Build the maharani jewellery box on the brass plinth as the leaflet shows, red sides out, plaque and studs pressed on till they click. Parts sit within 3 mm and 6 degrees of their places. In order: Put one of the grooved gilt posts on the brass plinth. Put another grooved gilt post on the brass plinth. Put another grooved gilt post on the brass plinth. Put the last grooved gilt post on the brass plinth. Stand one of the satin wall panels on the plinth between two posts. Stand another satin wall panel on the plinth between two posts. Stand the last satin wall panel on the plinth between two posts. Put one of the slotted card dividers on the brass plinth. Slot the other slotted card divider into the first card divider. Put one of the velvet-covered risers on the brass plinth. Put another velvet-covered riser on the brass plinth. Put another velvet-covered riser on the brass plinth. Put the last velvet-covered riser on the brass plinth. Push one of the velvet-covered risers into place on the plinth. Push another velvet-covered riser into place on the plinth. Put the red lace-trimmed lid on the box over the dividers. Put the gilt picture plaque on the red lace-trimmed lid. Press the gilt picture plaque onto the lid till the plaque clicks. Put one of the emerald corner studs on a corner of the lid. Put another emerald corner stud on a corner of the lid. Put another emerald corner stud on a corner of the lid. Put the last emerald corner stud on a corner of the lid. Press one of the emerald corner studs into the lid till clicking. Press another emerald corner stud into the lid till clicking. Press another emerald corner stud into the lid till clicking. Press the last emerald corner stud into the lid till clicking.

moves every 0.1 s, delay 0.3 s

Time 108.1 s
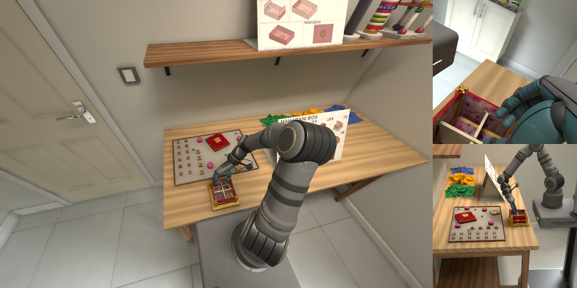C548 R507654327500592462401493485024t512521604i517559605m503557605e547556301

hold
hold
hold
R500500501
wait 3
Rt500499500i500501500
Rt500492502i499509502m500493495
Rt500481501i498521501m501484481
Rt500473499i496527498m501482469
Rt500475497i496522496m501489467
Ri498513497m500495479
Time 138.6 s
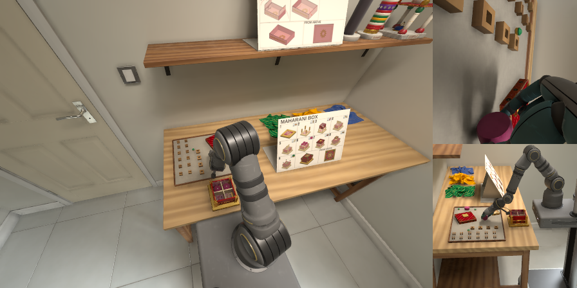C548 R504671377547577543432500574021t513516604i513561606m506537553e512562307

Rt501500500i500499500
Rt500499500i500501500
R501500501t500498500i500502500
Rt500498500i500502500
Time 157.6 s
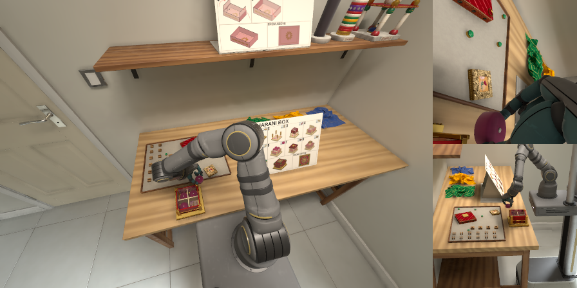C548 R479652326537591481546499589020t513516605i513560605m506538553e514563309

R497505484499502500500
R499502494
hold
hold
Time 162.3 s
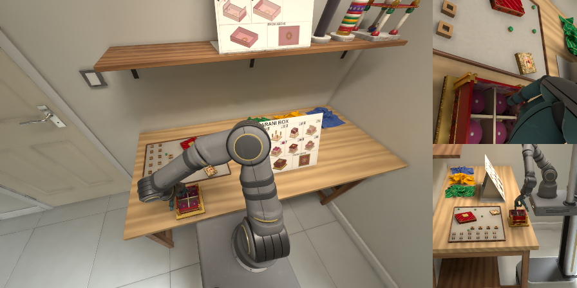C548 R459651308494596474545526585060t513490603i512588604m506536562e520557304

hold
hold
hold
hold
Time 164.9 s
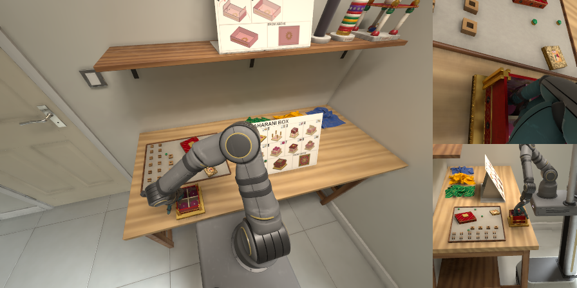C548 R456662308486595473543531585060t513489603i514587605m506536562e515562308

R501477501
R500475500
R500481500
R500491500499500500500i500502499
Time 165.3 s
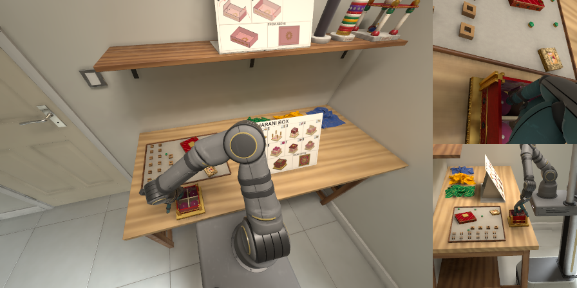C548 R456657308486595473543531585060t513489603i513587604m506536562e518559306

R501497501
hold
hold
hold
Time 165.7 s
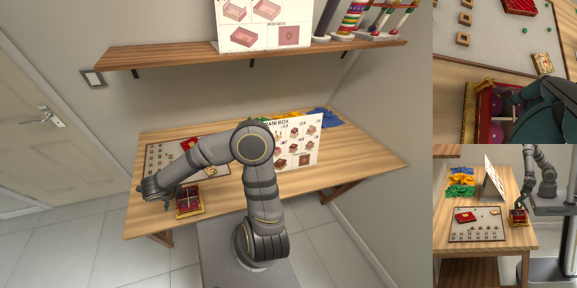C548 R456652307486595472543531585059t513489603i513586605m506536562e520557303

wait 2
R502497503500504500500
R504494505500510500500
R507494508500518500500e503499500
R509496511500523500500e502500501
R510498513500528500500e501501502
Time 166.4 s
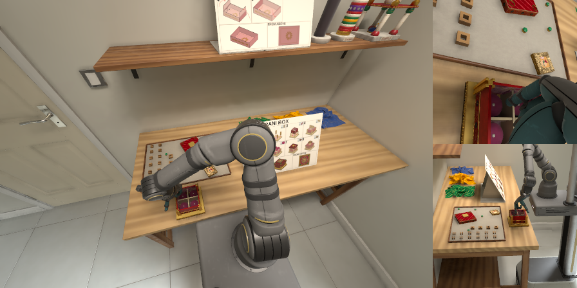C548 R456652308485595473546531583059t513489603i513585605m506536562e520557303

R511499514500530500500e500501501
R511500513500530499500e499502502
R510501512500527499500e499502502
R508503509500521500500e499502503
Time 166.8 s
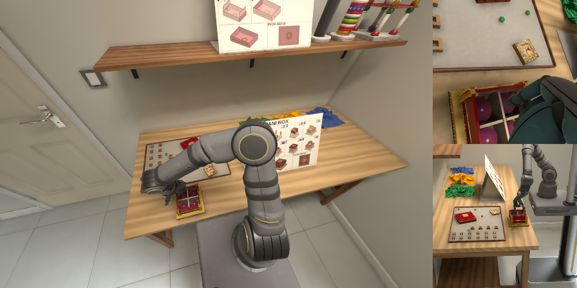C548 R459650311478595477565531569059t513489603i513585605m506536562e521557303

R506505507500514500500
R503504504500507500500
R501502502500503500500
hold
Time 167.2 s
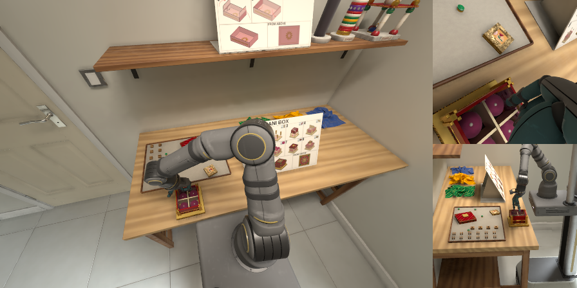C548 R462651316472595487586531541059t513489603i513586605m506536562e521558304

hold
hold
hold
hold
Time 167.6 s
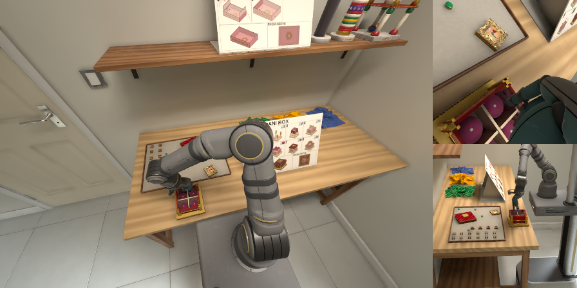C548 R463652317472595488588531537059t513489603i513586605m506536562e520558305

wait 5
R503512501
R504524502
R503528502
R501522501
R501514500
R501508500
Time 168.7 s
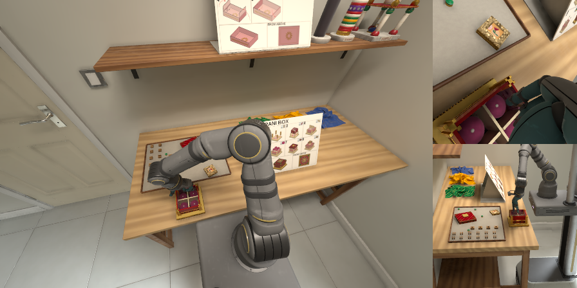C548 R463657317472595488588531537059t513489603i513586605m506536562e518560307

R501504501
R501502500
R500502498i500503499
R498502496
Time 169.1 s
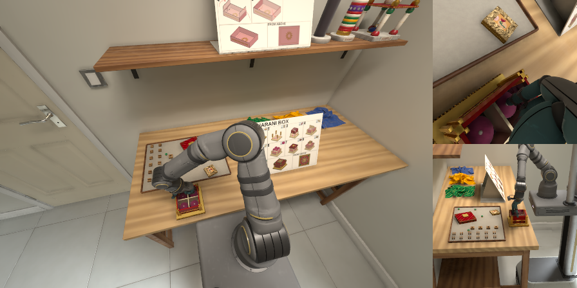C548 R463662317472595488588531537060t513489603i513587605m506536562e517562309

R498501497i500504499
hold
R501500499500500501500
R501499500
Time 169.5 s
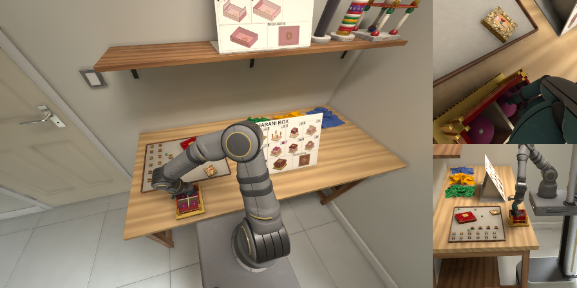C548 R463663317472595488588530537061t513489603i514590604m506536562e516562309

R501497500e504500502
R500495501i499500500e504500501
R501489501e506497498
R500483500i500499500
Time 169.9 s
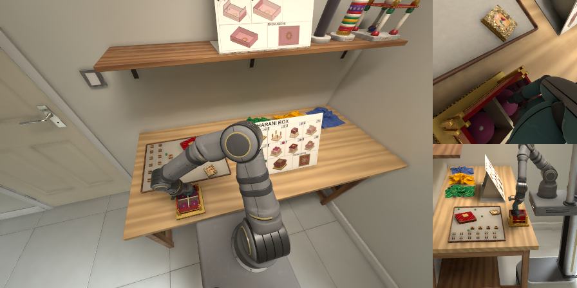C548 R463662316472595489588530537061t513489603i513590604m506536562e516562309

R501477500
R501475500
R501481500i500501500
hold
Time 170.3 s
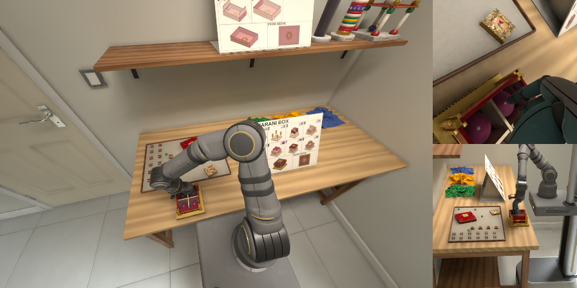C548 R463659316472595488588531537061t513489603i512589604m506536562e518561308

hold
hold
R502496501499495499500
R504493500498488499500
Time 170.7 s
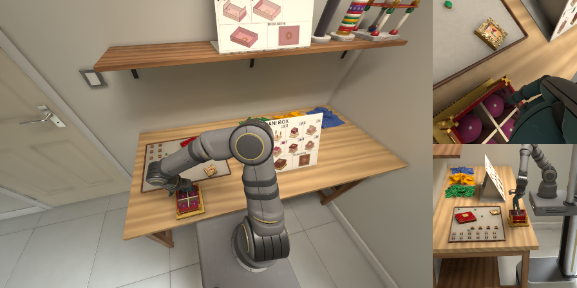C548 R463652316472595488588531537061t513489603i513589604m506536562e520558304

R506493498496479498500
R508496496495472497500e511497499
R509498495495467496500e511499501
R510499495495465495500e511499501
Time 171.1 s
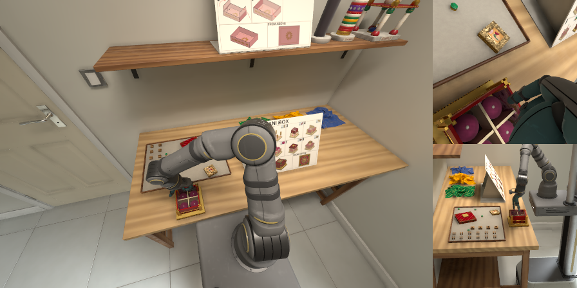C548 R464651316474595484584531545061t513489603i513589604m506536562e521557303

R510500495495463495500e510499500
R509500494496463494500e509499500
R509500494496463494500e508499500
R509500493497464493500e508499500
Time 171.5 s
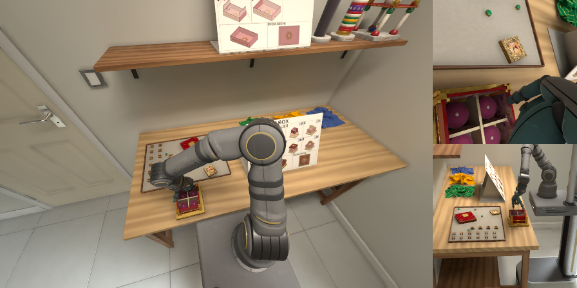C548 R468650313491595469556531577061t513489603i513589604m506536562e526556303

R509500494498466493500e508499500
R508501494499468494500e507500500
R506503495499475496500
R505505496499482497500
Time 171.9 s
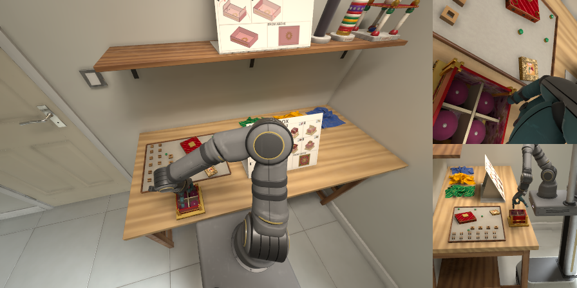C548 R471650311512593466523531592061t513489603i513589604m506536562e528556303

R503504498500491498500
hold
hold
hold
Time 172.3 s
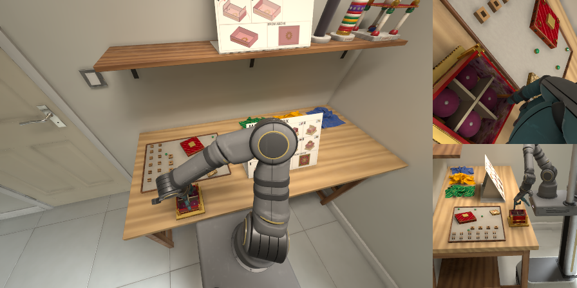C548 R474652309527592471495531595061t513489603i513589604m506536562e530556303

R500513502
R500525503
R500529502
R501523501e489511513
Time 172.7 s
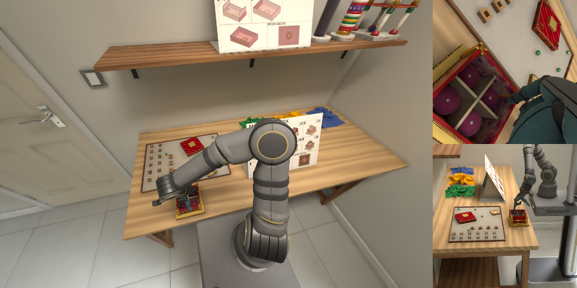C548 R474653309527592472495531595061t513489603i513589604m506536562e529556304

R501515500
R501509500
hold
R501503500i501500500
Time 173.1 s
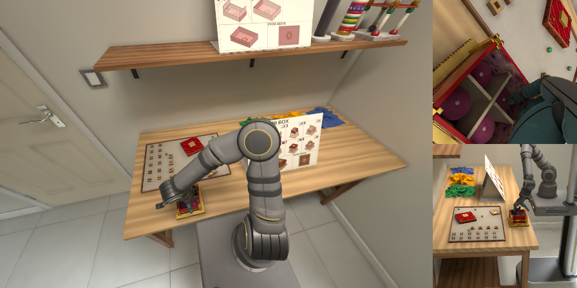C548 R474661309528592471495531595061t513489603i513589604m506536562e525559307

R499502500
R498502499i502500500
R498501499
hold
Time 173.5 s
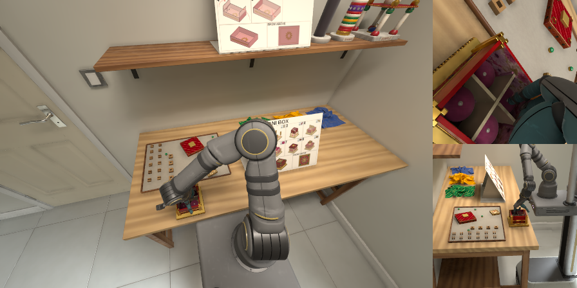C548 R473662309527592473495530595061t513489603i511589604m506536562e524560309

R500500500i504499501
R501499500
R501498500i504498501
R500496500
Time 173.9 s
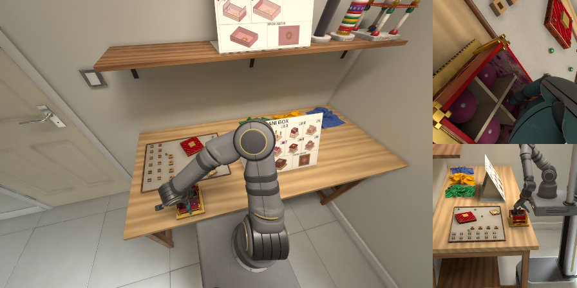C548 R472662309527592473495530595061t513489603i511590603m506536562e523560309

R500490500
R501483501i499500500
R501476501i498501500
R501474501e514490489
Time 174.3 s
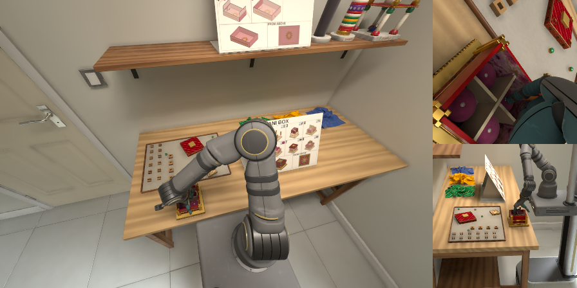C548 R473661309527592472495531595060t513489603i515588604m506536562e523560308

R501481500
hold
hold
R500500501
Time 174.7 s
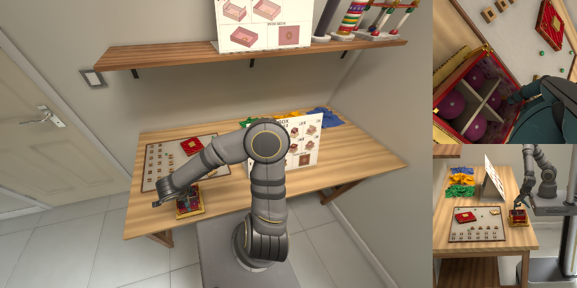C548 R473653309527592472495531595061t513489603i513589604m506536562e528556304

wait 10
R499499511501498501500t500508502i499498501
R498499524502496502500t500511498i499492501
R496499541503494504500t500515493i499489497
R495500553504493505500t500513488i500488492e510507511
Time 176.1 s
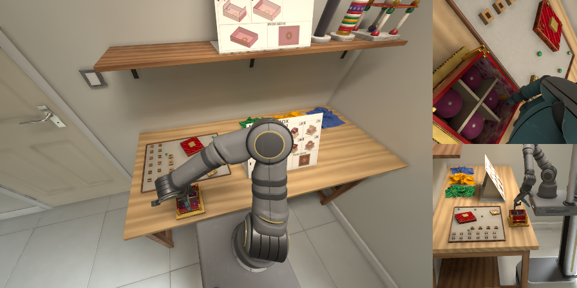C548 R473652309527592472495531595061t513489603i513589604m506536562e529556304

R493500562505492506500i500489487e511510514
R493499566506491507500t500501500i500497499e511512516
R493499568506490507500t500500498i500501498e510513516
R494500568506490507500t500502497i500499497e510516518
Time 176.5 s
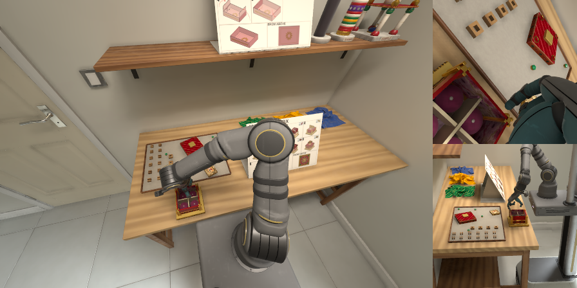C548 R471652324525594477487527595036t513507596i513574600m506536562e532558307

R493502568506490507500t500503498i501497497e509520520
R493504568506490508500t500500499i500500498e508523522
R493508568505489508500t500500499i500501500e506527524
R494513567505489508500t500503499i500497499m500500499e504531525
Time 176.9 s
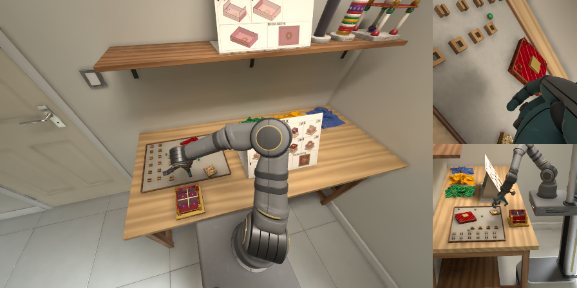C548 R468652349519597486473519594032t513509592i513571594m506536562e535564314

R494517566504489508500t500500499i500499500m500500501e502536525
R493520564504490508500t500502500i500497500m499500500e500541525
R493521561504490508500t500503500i500496499m500500498e498544523
R494521556504491507500e495545520
